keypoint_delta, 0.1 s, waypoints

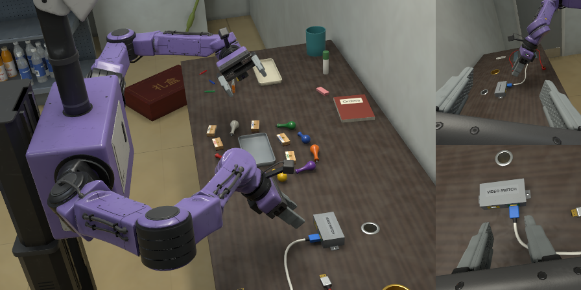R 87 913 1062, 59 79 15, 21 3 -98, 45. L 0 737 1417, 24 7 -97, -90 40 -19, 94. Camera 1009, -6 55 83, 100 10 0

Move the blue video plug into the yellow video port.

R514518509493513483482510481 L500500500
